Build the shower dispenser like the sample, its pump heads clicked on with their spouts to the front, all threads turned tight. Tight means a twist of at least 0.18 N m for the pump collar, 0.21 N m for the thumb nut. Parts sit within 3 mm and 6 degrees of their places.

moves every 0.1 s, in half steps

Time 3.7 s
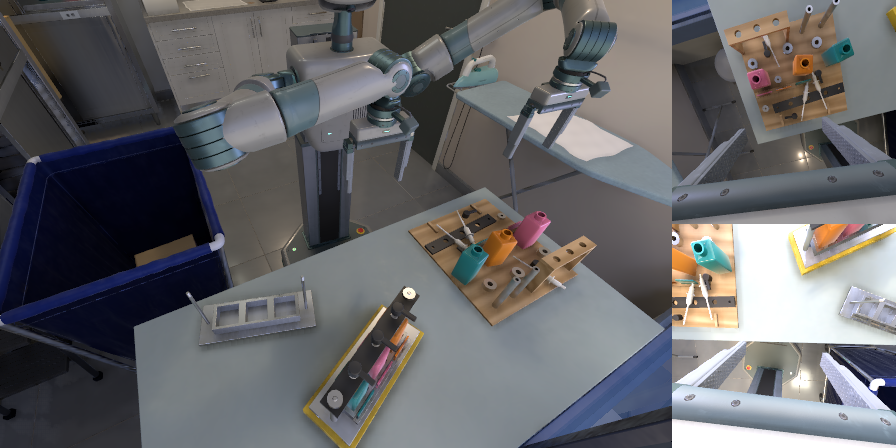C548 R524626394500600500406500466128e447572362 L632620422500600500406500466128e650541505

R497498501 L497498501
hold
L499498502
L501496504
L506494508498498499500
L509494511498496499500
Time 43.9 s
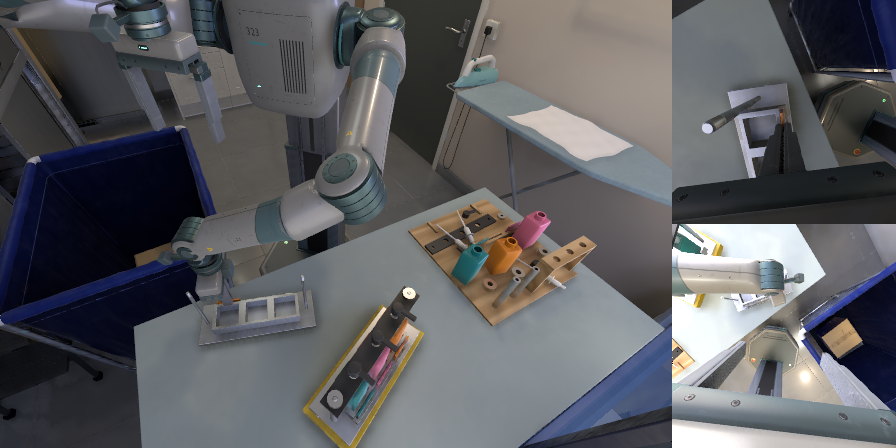C548 R427584381500600500405500531128e347530403 L429687344499600502483498598003e507584343

hold
hold
L499504502500500500500
L501502503499500502500
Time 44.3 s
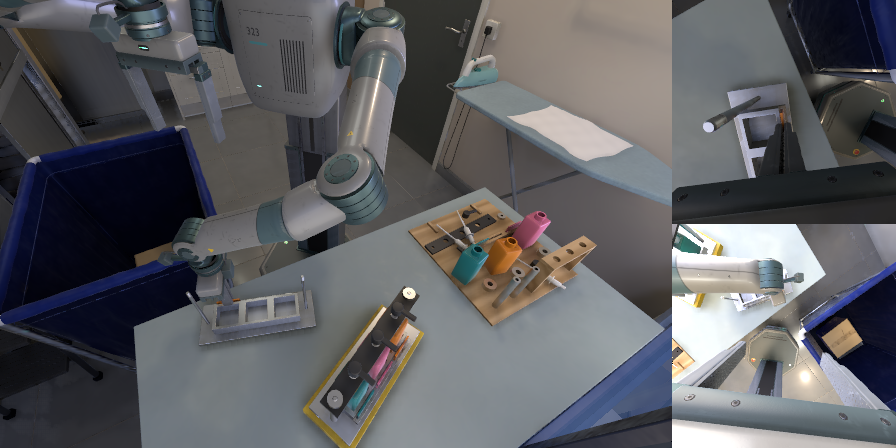C548 R427584381500600500405500531128e347530403 L429687344499600503483497598003e507584343

L501502503501500503500
L501498503500500500500
hold
hold
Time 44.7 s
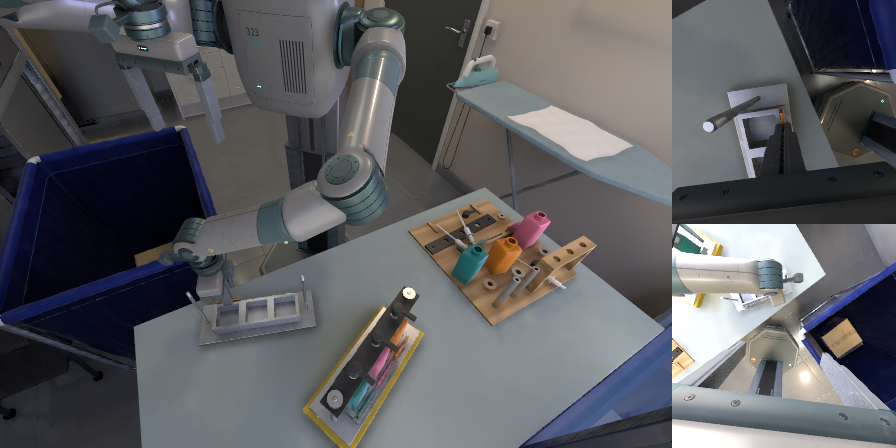C548 R427584381500600500405500531128e347530403 L429687344498600503483497599003e508584343

hold
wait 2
L502498501497500497500
L503500499495500496500
hold
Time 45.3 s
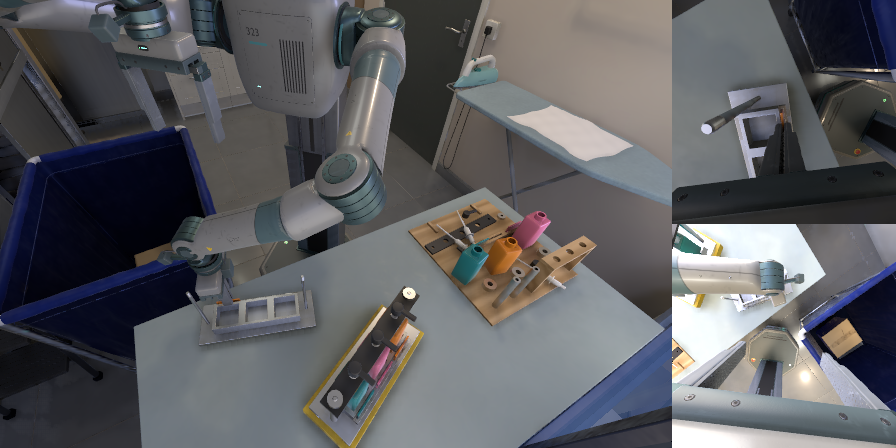C548 R427584381500600500405500531128e347530403 L429687344499600502483498599003e507583343

L503500499497500497513
L502500501
hold
hold
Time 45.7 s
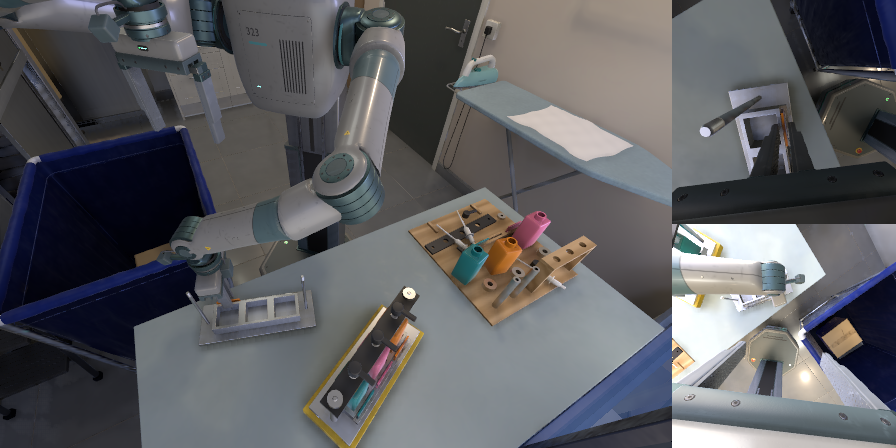C548 R427584381500600500405500531128e347530403 L429687344501600500483500599016e506583343

hold
hold
hold
hold
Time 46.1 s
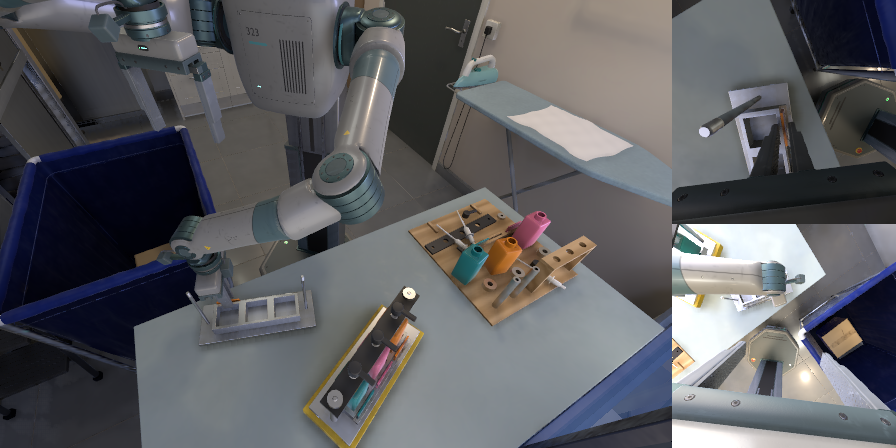C548 R427584381500600500405500531128e347530403 L429687344501600500483500599016e506583343

hold
hold
hold
hold
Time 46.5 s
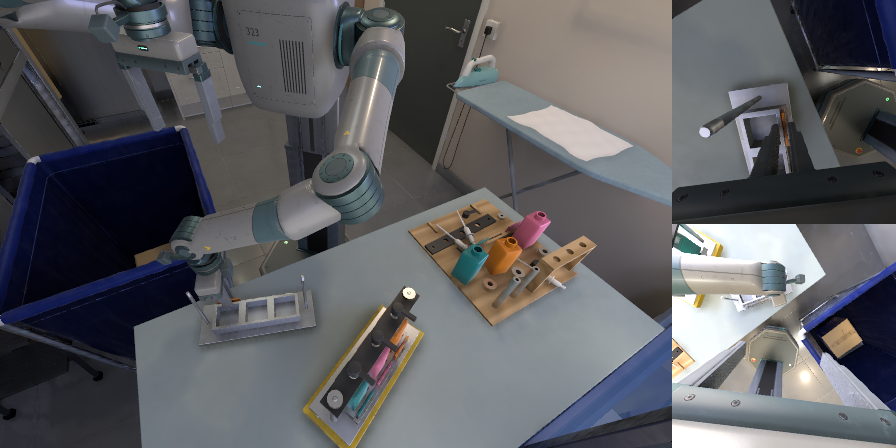C548 R427584381500600500405500531128e347530403 L429687344501600500483500599016e506583343

hold
hold
hold
hold
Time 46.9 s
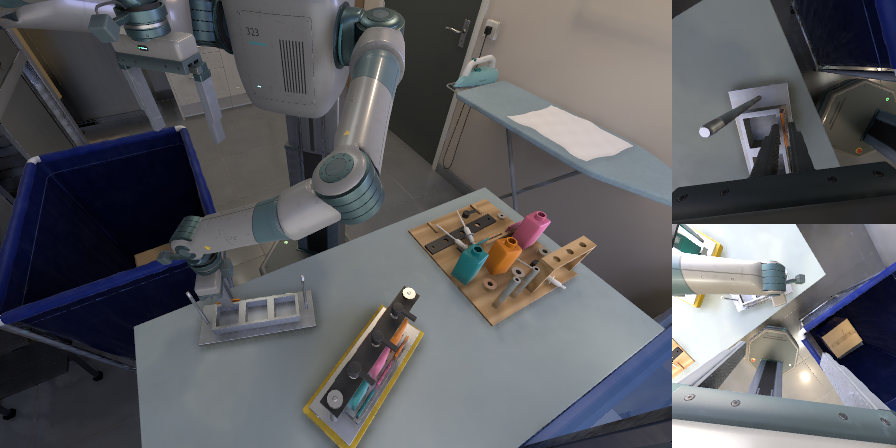C548 R427584381500600500405500531128e347530403 L429687344501600500483500599016e506583343

hold
hold
hold
hold
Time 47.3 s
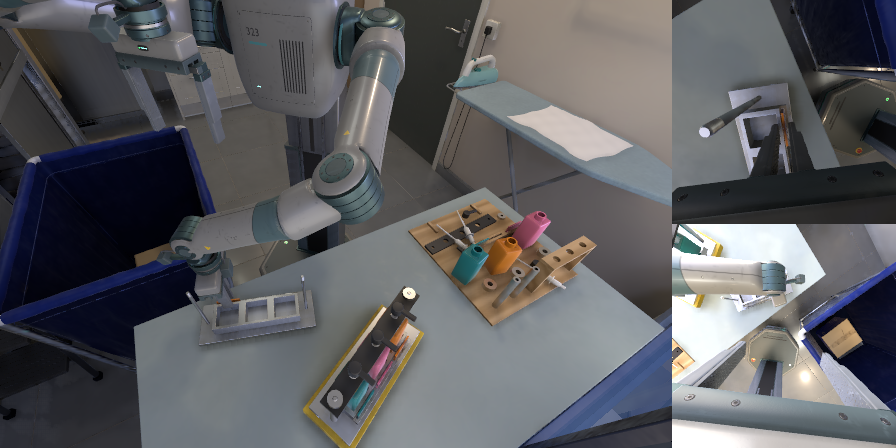C548 R427584381500600500405500531128e347530403 L429687344501600500483500599016e506583343

hold
hold
hold
hold
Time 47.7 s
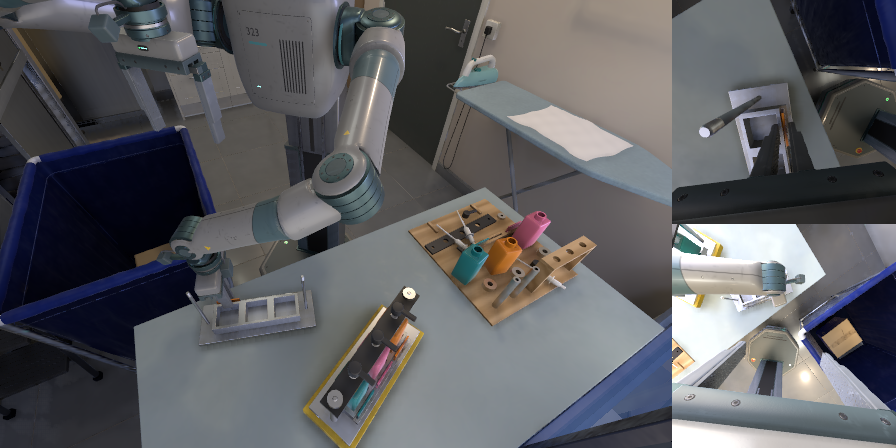C548 R427584381500600500405500531128e347530403 L429687344501600500483500599016e506583343

hold
hold
hold
hold
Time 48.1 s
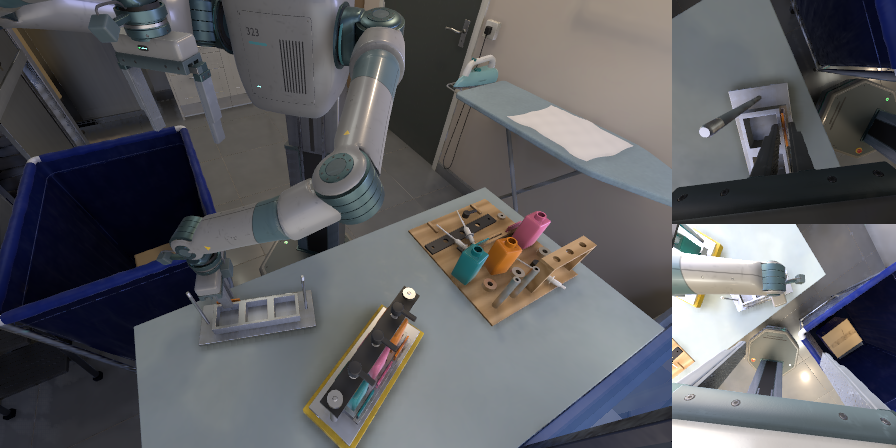C548 R427584381500600500405500531128e347530403 L429687344501600500483500599016e506583343

hold
L506472500
L515446499
L543420491500498500500
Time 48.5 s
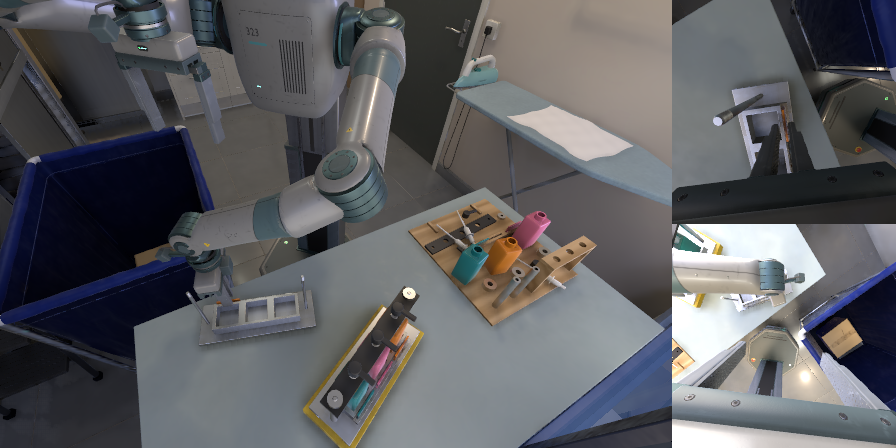C548 R427584381500600500405500531128e347530403 L430683344501600500483500599016e507581342

L574410486500496500510e578436479
L604408479e606430480
L621414477500494500500
L630420475
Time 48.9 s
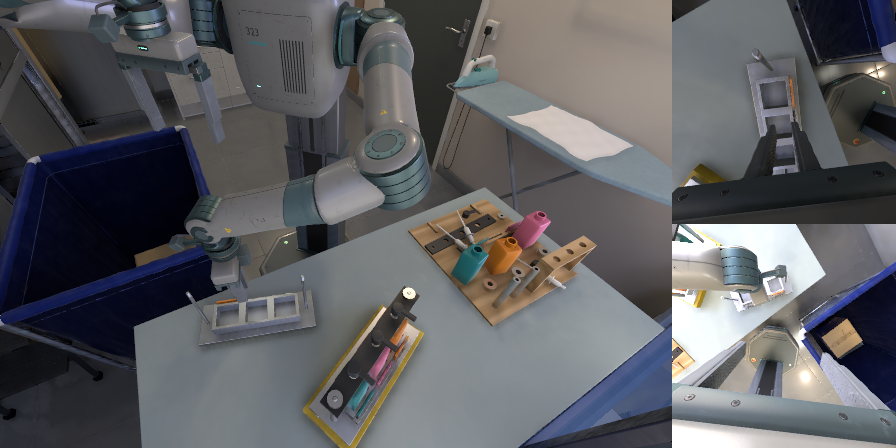C548 R427584381500600500405500531128e347530403 L446669340500600500480500598026e522571339

L633422474502494501500
L633424472502494501500e633446510
L633424474500494500500
L634426477501494498500
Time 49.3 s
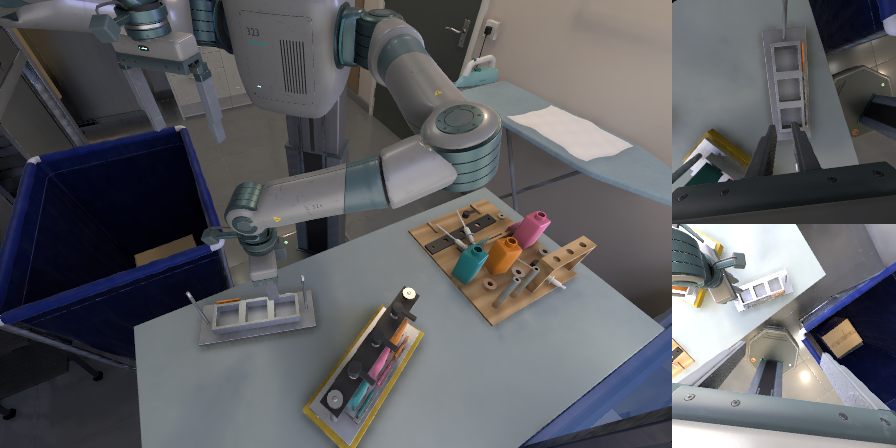C548 R427584381500600500405500531128e347530403 L467657335500600500477500597026e544562340

L635428481501494498500
L637430486501494498500
L639434493501494498500e629460551
L642438498501494498500
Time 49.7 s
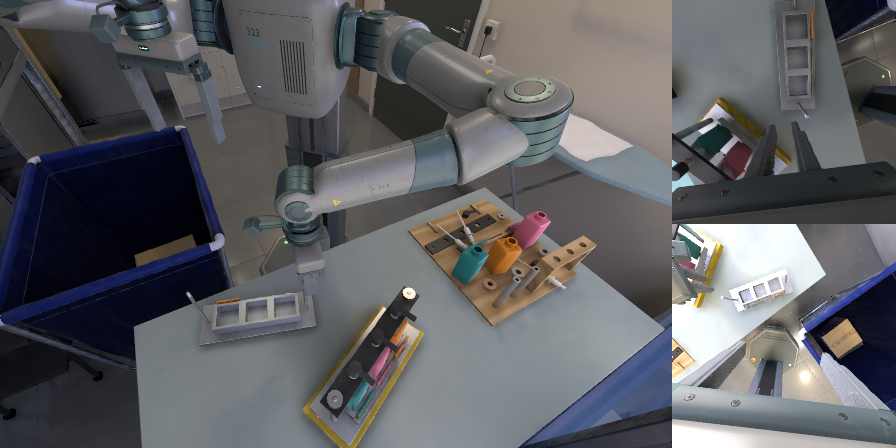C548 R427584381500600500405500531128e347530403 L486648333500600500475500597026e566555346

L644440505501492498500
L643444507500492500500
L646450512500492500500e626486585
L646462516500494500500
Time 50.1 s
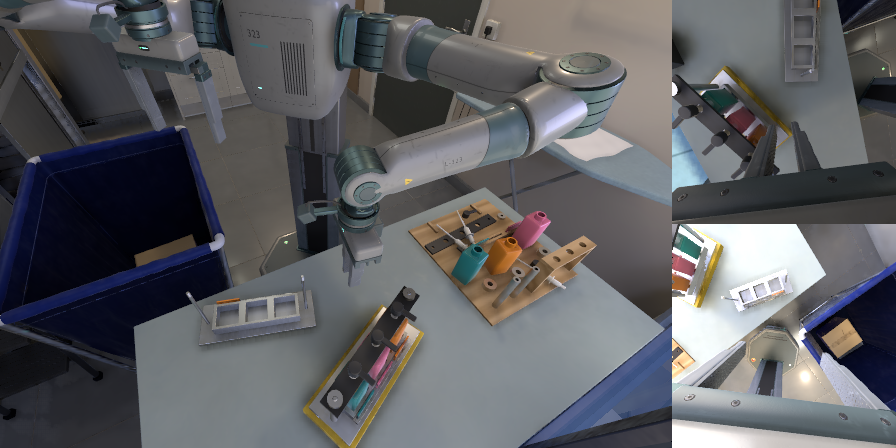C548 R428584381500600500405500531128e347531403 L512638333499600500470500595026e588552359

L648474523501494498500
L648486532501492498500
L647496540501492498500
L644502547501492498500e600528619
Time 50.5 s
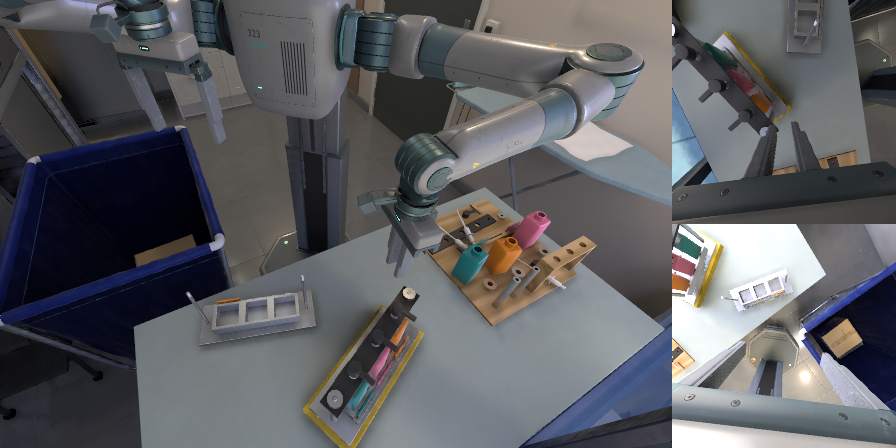C548 R428584381500600500405500531128e347531403 L532636337499600500467500594026e607554376

L642510555501492498500e593528627
L637522564501492498500
L631534568501492498500
L627540573501494498500
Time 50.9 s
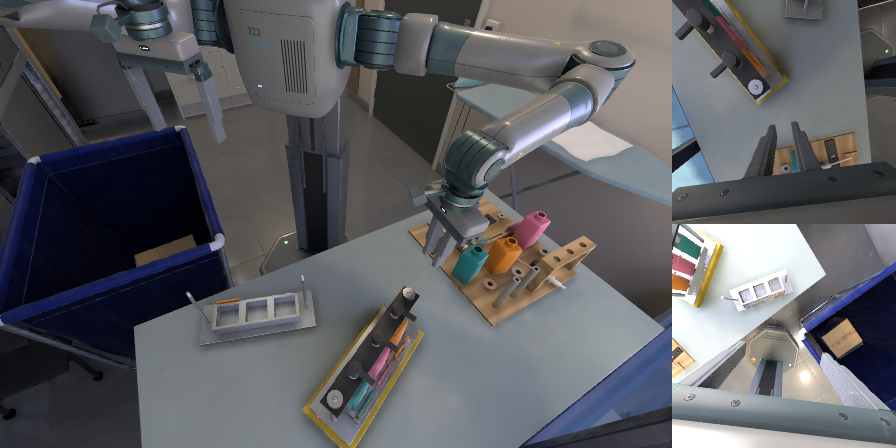C548 R428584381500600500405500531128e347530403 L557640347500600500462500593026e622559397

L627544575500494500500
L624546578500494500500
L622548582500492500500e538534647
L616546589501492498500e528532644
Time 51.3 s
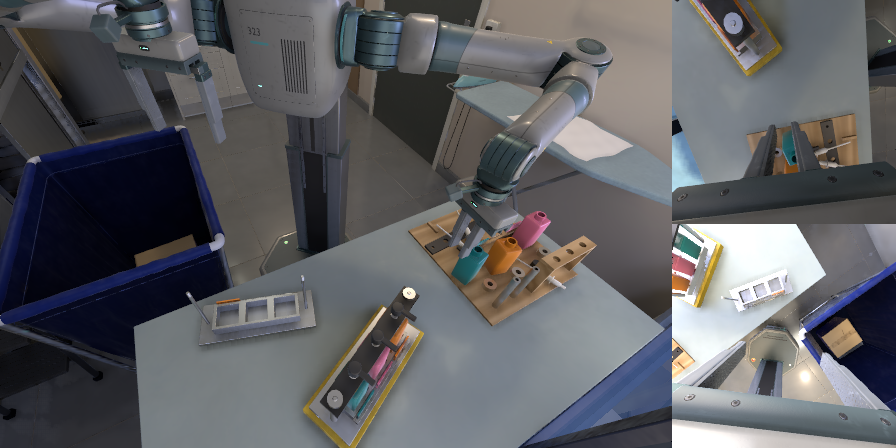C548 R428584381500600500405500531128e347530403 L575647357499600500460500592026e630565421

L612546594501492498500e521530648
L609546597501494498500e513524647
L608544601501494498500e504518647
L607546603501494498500e496518642
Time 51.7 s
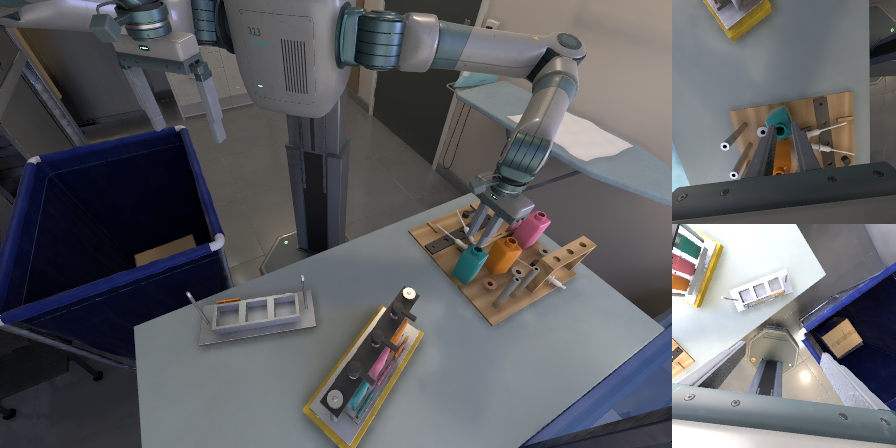C548 R428584381500600500405500531128e347530403 L595655374499600500456499590026e633569445

L604550601500494500500
L598562598498494499500
L591576593498494499500e482510599
L578594582501494498500e485514571
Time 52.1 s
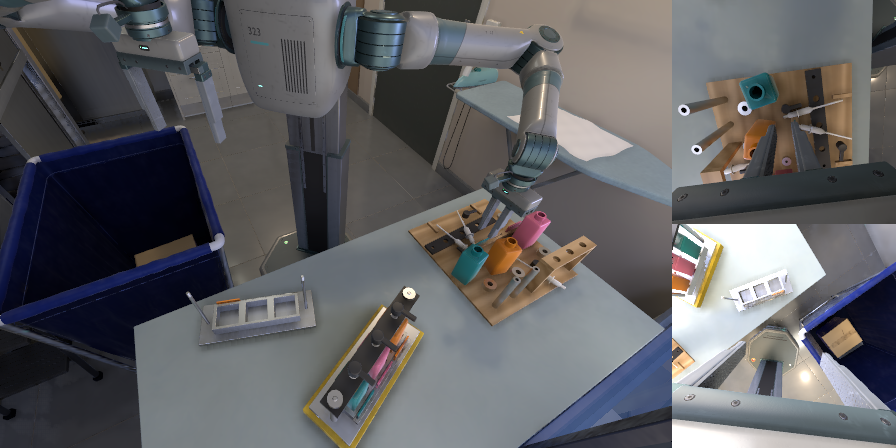C548 R428584381500600500405500531128e347531403 L609664387499600500453500588026e631571465

L564608569e488526544
L546602553
L531586540
L517552525
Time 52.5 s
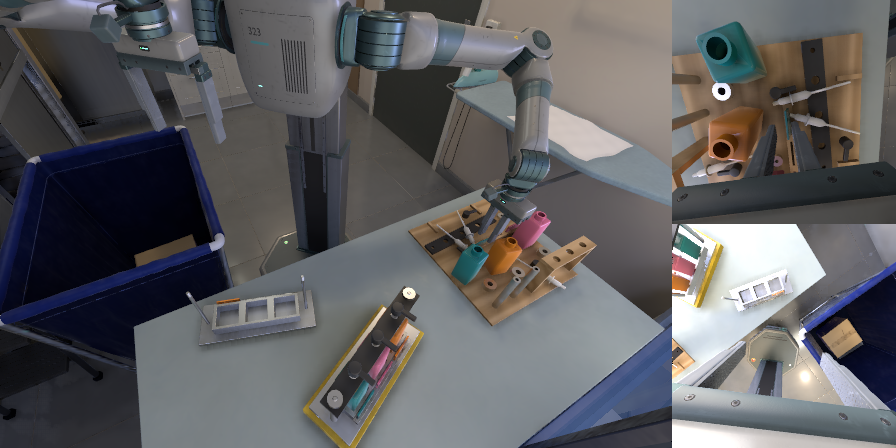C548 R428584381500600500405500531128e347531403 L618682396500600501452499588026e629574471

L508526515498498499500
hold
hold
hold
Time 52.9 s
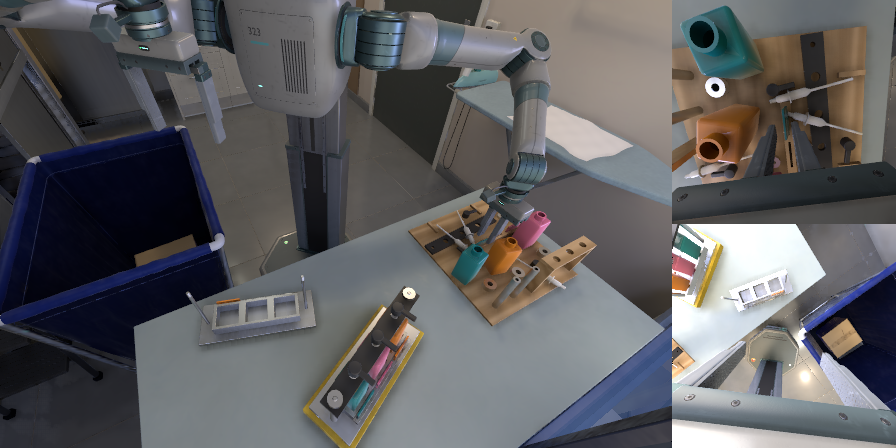C548 R428584381500600500405500531128e347531403 L619684397500600500451500587026e629575472

hold
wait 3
L495496503
hold
hold
